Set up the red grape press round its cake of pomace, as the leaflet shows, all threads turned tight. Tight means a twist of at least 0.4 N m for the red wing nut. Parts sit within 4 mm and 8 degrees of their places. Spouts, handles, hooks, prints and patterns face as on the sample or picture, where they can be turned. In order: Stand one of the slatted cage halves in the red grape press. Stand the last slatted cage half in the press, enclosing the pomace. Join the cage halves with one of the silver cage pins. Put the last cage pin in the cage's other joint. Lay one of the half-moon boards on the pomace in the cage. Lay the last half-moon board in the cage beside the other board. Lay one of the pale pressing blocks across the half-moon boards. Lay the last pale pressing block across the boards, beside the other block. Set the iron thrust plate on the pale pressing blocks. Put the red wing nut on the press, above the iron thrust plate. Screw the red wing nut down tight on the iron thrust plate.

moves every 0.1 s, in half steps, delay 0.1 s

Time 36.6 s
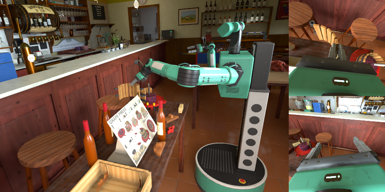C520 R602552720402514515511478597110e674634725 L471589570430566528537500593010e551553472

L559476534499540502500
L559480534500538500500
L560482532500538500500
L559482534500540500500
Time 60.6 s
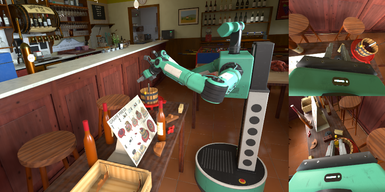C520 R506583638453556432418500557015e600611700 L486577547433558548558500582027e576564447

R501548552e524524512
R503544521e516526500
R503530505e507518496
hold
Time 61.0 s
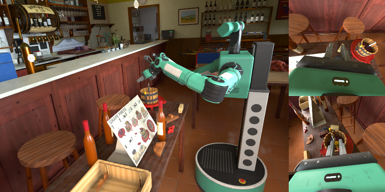C520 R506592650453556432418500557015e606616704 L486577547433558547558500582027e576564447

hold
hold
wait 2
R504500499
R505502497
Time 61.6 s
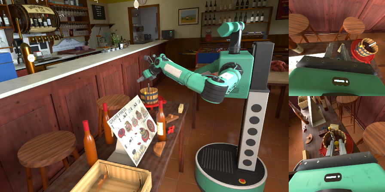C520 R506593650453556432418500557015e606617704 L486577547433558547558500582027e576564447

R504506499
R504508501
R504508501
R504508501
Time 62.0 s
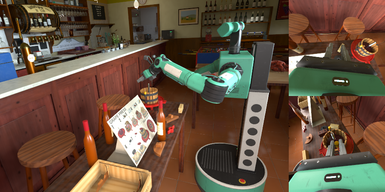C520 R506595650453556432418500557015e607618704 L486577547433558548558500582027e576564447

R504508501
R504508501
R502506501
R501504502
